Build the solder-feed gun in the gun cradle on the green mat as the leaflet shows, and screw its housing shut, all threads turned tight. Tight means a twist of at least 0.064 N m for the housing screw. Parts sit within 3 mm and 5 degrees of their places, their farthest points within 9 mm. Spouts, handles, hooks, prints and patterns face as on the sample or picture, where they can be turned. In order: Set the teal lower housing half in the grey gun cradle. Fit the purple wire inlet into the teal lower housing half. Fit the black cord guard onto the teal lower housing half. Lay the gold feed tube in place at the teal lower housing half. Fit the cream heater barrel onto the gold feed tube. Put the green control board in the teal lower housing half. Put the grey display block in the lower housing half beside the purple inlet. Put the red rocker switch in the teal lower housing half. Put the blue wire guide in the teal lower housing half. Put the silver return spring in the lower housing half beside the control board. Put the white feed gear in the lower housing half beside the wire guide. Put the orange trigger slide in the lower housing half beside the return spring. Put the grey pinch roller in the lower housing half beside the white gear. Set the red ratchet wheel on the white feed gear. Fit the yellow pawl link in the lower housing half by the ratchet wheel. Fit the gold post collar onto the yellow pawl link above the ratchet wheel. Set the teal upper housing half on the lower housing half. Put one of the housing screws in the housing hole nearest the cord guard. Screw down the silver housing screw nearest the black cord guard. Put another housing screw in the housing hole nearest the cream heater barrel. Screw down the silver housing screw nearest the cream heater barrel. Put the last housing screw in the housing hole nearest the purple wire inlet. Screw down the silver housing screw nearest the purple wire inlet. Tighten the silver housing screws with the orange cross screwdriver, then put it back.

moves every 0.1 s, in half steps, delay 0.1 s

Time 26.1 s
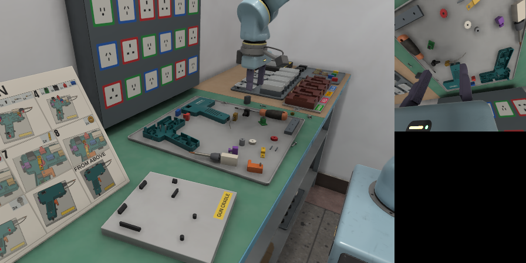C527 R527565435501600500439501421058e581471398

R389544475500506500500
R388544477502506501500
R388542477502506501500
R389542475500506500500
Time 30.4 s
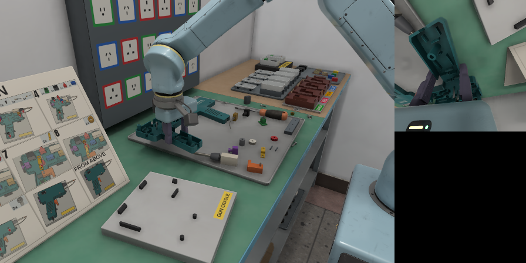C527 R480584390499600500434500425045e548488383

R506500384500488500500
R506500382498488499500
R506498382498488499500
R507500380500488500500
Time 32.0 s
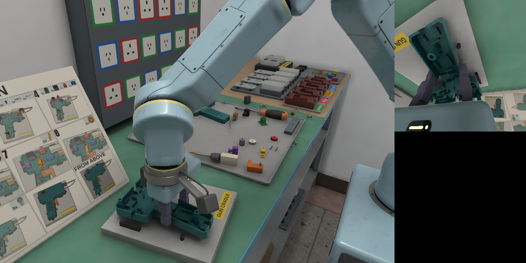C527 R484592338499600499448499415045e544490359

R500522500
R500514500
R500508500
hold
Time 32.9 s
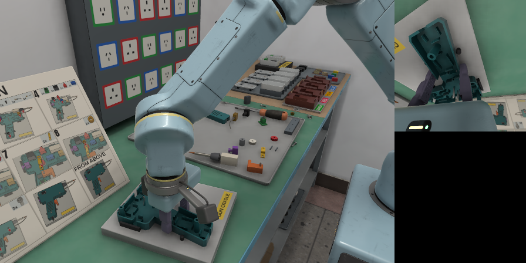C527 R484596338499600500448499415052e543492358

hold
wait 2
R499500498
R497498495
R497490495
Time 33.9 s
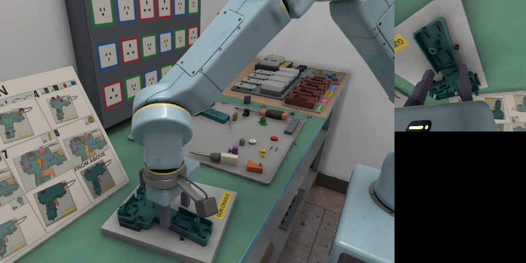C527 R484589338499600500448499415052e546489359

R538454566500492500472
R553468590500486500500
R558488602500482500500
R561500607500480500500
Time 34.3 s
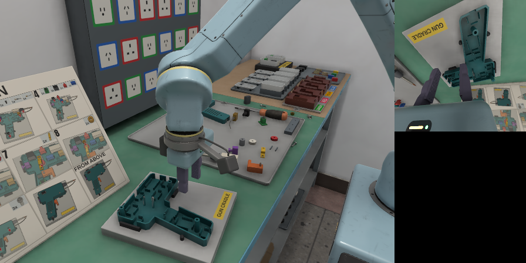C527 R495583358499600500458499409024e555480369

R562500610500478500500
R564500610500478500500
R563500608500480500500
R563500608502480499500
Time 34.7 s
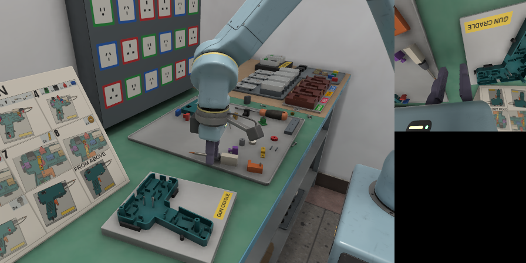C527 R509583382499600500473499404024e565474381

R563504608502478499500
R560516603500480500500
R553528590500486500500
R536536561500492500500
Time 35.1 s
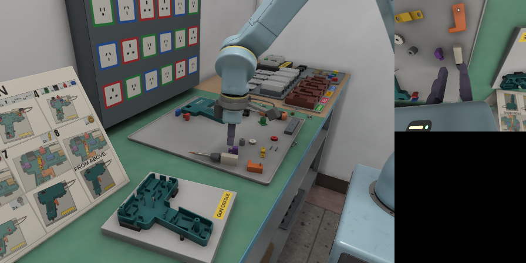C527 R519586401499600500485500401024e572473392

R518536532
R505522512
R501508502
hold
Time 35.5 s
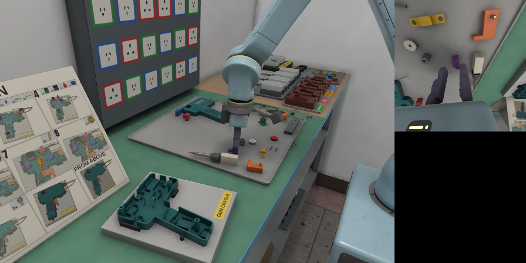C527 R522591405499600500486500401024e570475396

hold
R499510502
R499520504502502499500
R499524504
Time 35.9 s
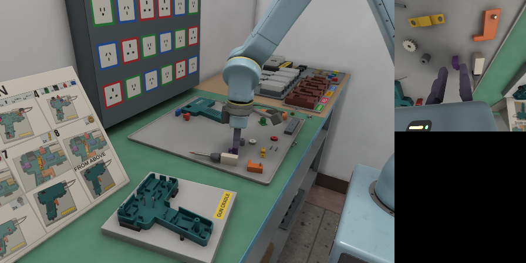C527 R522594406500600501486501401024e568476396

R501520504500502500500
R501512502
hold
hold
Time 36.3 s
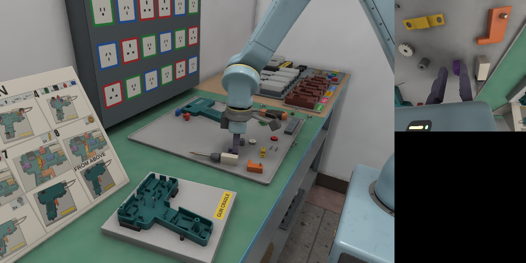C527 R522596406500600500485500401024e566478397

R500500500500500500484
hold
hold
hold
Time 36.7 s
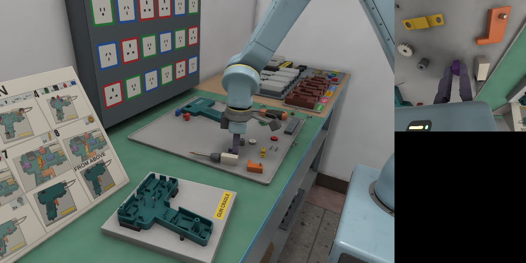C527 R522596406500600500485500401012e566478397

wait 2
R500500500500500500497
R500500500500500500497
R500500500500500500497
R500500500500500500497
R500500500500500500497
R500500500500500500497
R500500500500500500497
R500500500500500500497
R500500500500500500497
R500500500500500500497
R500498500500500500497
R500484500500500500497
R498464499500498500497
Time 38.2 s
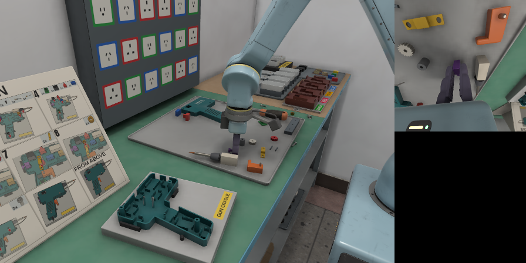C527 R522595406500600500485500401011e567477397

R490434489500494500497
R479418476500486500504
R458434448500466500500
R439464424500448500500
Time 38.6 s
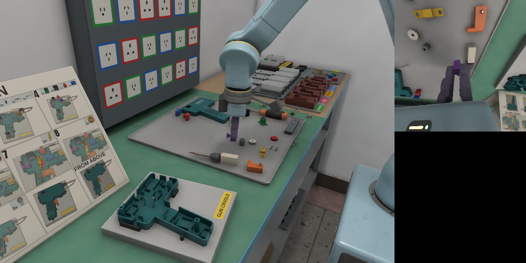C527 R517580401499600501497501400011e574472391

R425486408500440500500e464516488
R424496405500438500500
R425502408500436500500
R426502406500436500500
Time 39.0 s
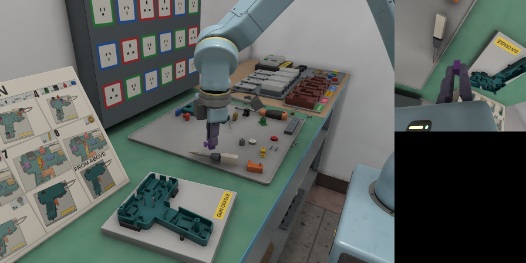C527 R501578380500600501543501410011e565476388

R426502406498436499500
R425502408498438499500
R425500408499438502500
R425502408499438502500
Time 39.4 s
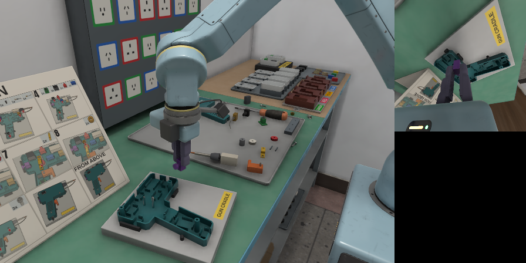C527 R485579360500600501580501439011e551485383

R430508411500448500500
R438516422500460500500
R453522442499476502500
R473524468
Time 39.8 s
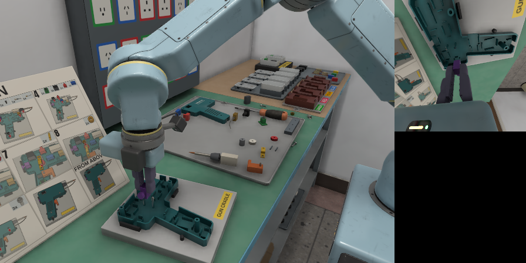C527 R472581343500600501594501467011e539496376

R489516487
hold
R500500500
hold
hold
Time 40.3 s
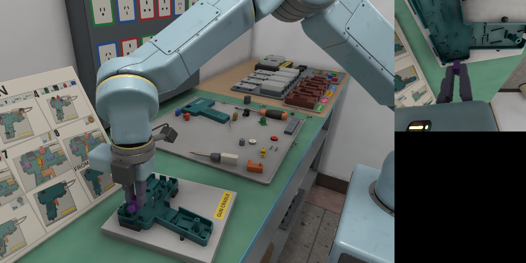C527 R471584341499600501594501467011e537498374

R500506500
R499514502
R499522502
R500526500
R501526498
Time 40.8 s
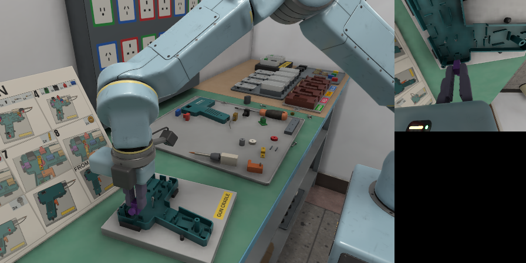C527 R471588341499600500594501466011e536500375

R500522500
R499516502
R500512500
hold
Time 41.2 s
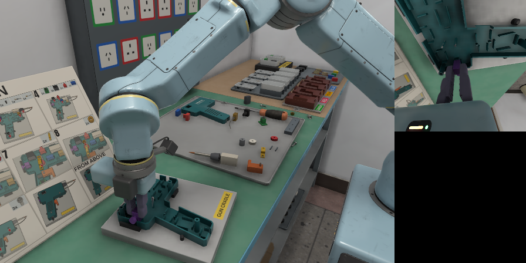C527 R471591341499600500594501466011e535501374

R500502500
hold
hold
R500500500500500500510
R500500500500500500507
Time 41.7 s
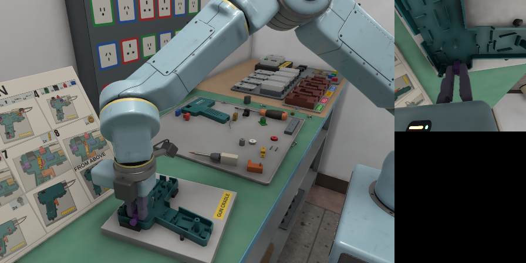C527 R471592341499600501594501466011e535501374

hold
hold
hold
hold
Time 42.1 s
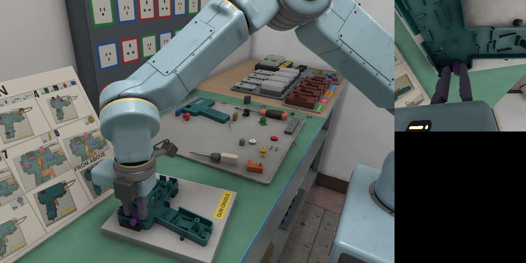C527 R471592341499600501594501466018e535501374

R502498499
R504496499
R506480502
R508464510
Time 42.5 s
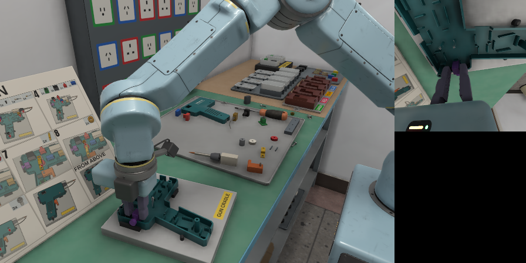C527 R471591341499600501594501467018e536500375

R524458542
R542466575501502498511
R552480599500504500500
R559492605500506500500
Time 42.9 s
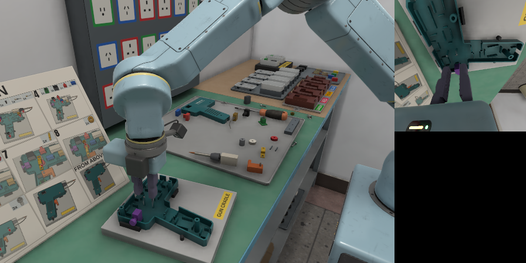C527 R479583356499600501594501465029e545491383

R561498607500506500500
R562500611500506500500
R560500609501508498500
R560500609501508498500
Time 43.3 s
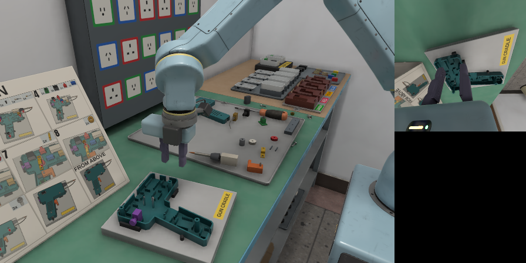C527 R490583376499600501592501461029e556484395

R560500609500506500500e556482554
R562500610500506500500
R560500609500508500500
R561500607500508500500
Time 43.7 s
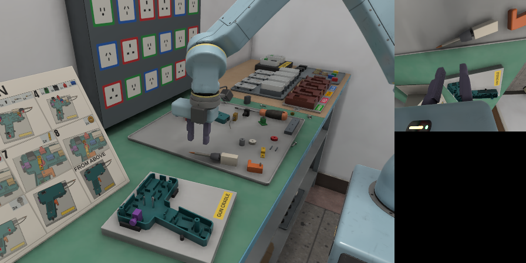C527 R505583403499600501590501456029e568480405

R562500611500506500500
R560498609501506498500
R558500608501506498500
R558500608500508500500
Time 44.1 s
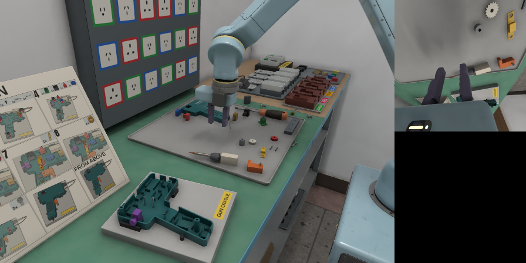C527 R518583427500600501587500452029e579479414

R562500610500508500500
R562500610500506500500
R561500607500506500500
R560502609500506500500
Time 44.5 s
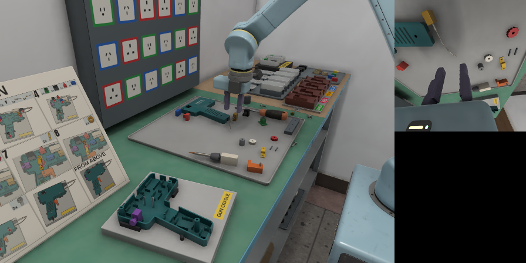C527 R531583451500600501585500447029e588481423

R557516604500506500500
R550530592
R535536563
R518534532
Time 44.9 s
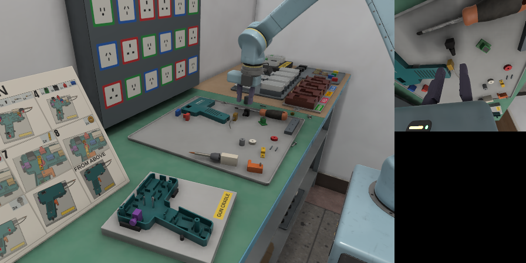C527 R541587469500600500583500445029e594486433

R505522512
hold
hold
hold
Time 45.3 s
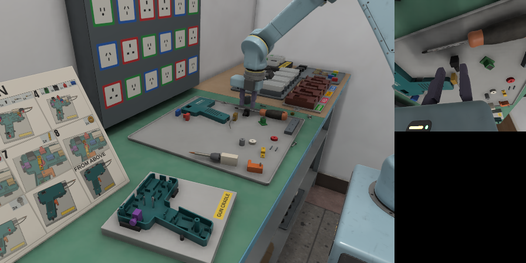C527 R542591472500600501583500445029e593488434

R498512499
R498522501502502501500
R497526503
R497522503
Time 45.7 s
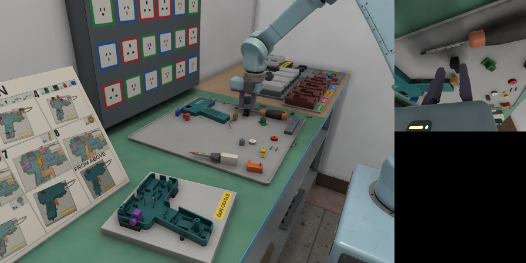C527 R542594472500600501583501444029e592490436

R498514501
hold
hold
R498500499500500500483
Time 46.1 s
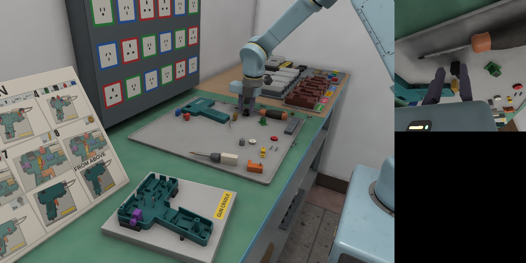C527 R542596472500600501583501444029e591491437

hold
R500500500
hold
hold
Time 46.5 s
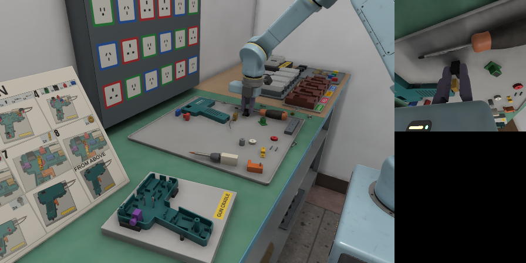C527 R542596472500600501583501444016e591491437

hold
R500498500500500500494
hold
R500500500
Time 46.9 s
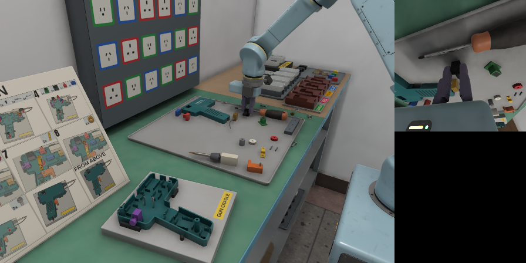C527 R542596472500600501583501444016e591491436

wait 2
R500480500
R499458498500498500500
R494430482500496500500
R487418462501490498500
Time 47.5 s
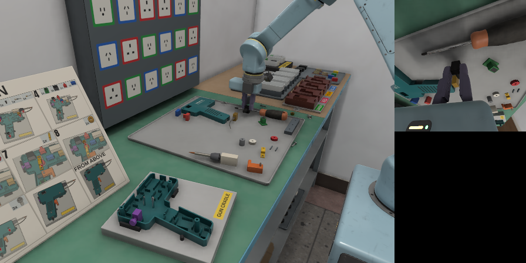C527 R541590472500600501583501445016e593486432

R478436428501478498500
R469468399498466499500
R463490383498456499500
R463498381500450500500
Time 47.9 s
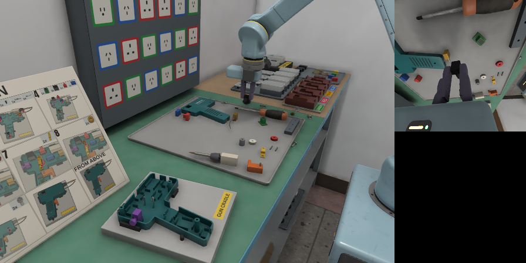C527 R536579454500600501592500462016e593478421

R463502383500448500500
R463500383498448499500
R461500382498448499500e479492476
R463500383500448500500
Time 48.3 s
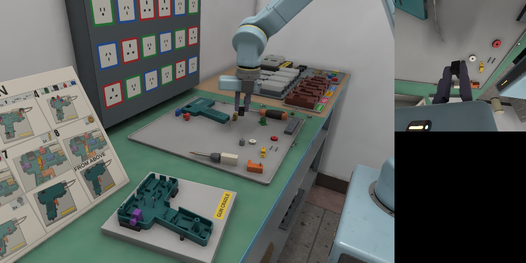C527 R528579429500600502600500500016e588475414

R464502385500448500500
R463502381498448499500
R463500383498450499500
R461500380498448499500
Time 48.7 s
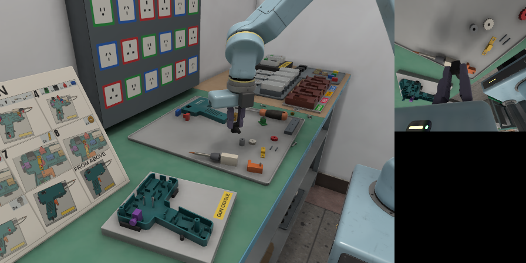C527 R520579403500600501592499539016e581475408

R463500383500448500500
R462500385500450500500
R463500381500448500500
R462502385498448499500
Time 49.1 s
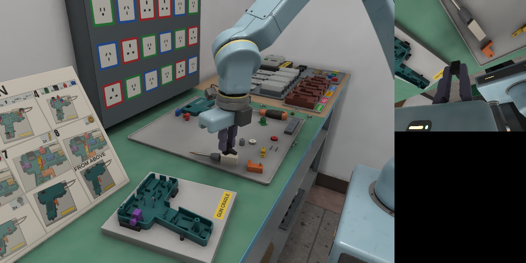C527 R512579377500600502571499571016e569478401

R463500383498450499500
R462502385499454502500
R464508385499462502500
R469514399500476500500
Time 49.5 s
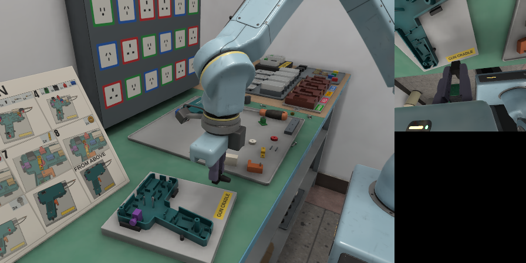C527 R505580351499600501540499591016e556484392

R476522425500488500500
R486524453
R494516482
R499506496
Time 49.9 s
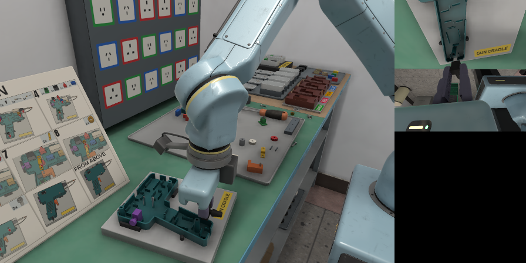C527 R500584337499600501533499594016e548488386

hold
hold
R500506500498500499500
R501512498
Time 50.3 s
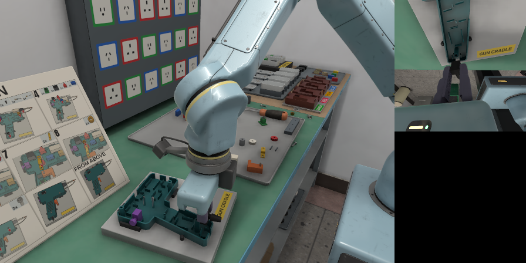C527 R500585337499600500533500594016e548489386

R500520500
R500524500
R500524500
R500520500
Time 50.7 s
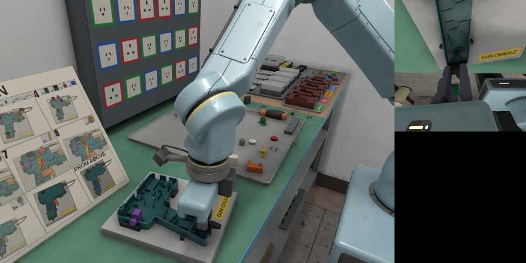C527 R500590337499600500533500594016e546491386

R500516500
R500512500
R500506500
hold
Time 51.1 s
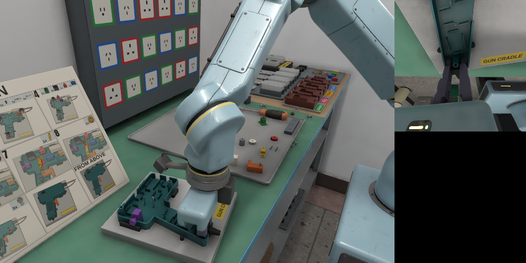C527 R500592337499600500533500594016e544492386

hold
R500500500500500500510
R500500500500500500507
hold
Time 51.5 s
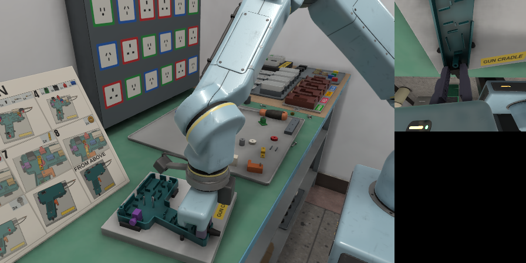C527 R500592337499600500533500594025e544492386

hold
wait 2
R501500502
R503496505
R502480507
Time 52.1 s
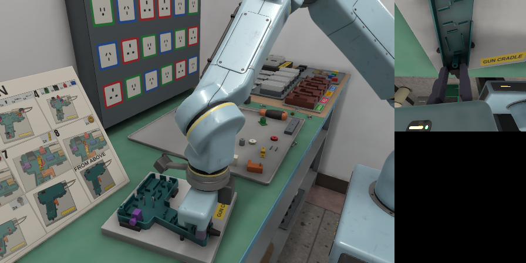C527 R501592337499600500533500594023e545492386

R503464511
R510460542500506500500
R519464577500516500500
R526478606499530498500e556472560
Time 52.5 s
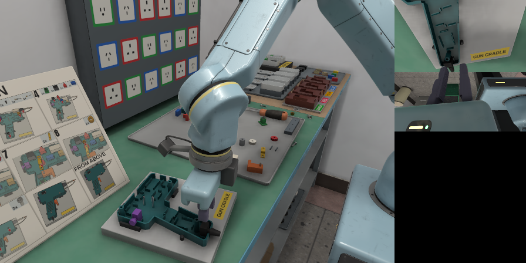C527 R503584346499600501538500592023e553486391

R529492611497540495500
R529500617497548495500
R529500615497552497500
R529502617497552497500
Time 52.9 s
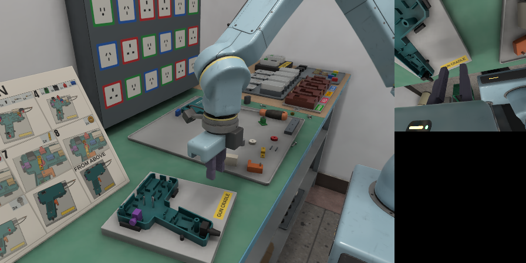C527 R510583375502600497571501571023e565482404

R529502615497552495500
R528500615497552495500
R529500617497552497500
R529500617496552499500
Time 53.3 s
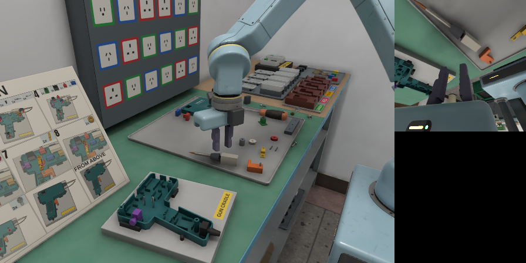C527 R516583400502600493592500538023e575480413

R528500615496552499500
R527500617496552499500
R529500617496554499500
R529500617496552499500
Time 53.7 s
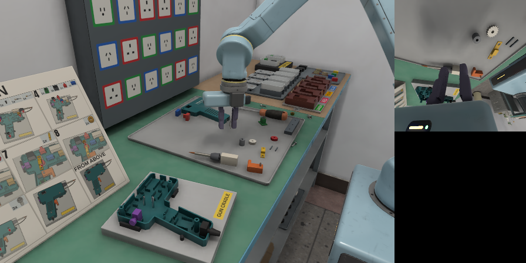C527 R521583422500599490600501504023e584481421

R527500617496552499500
R526500614496550501500
R526504614496548501500
R525516608498538501500
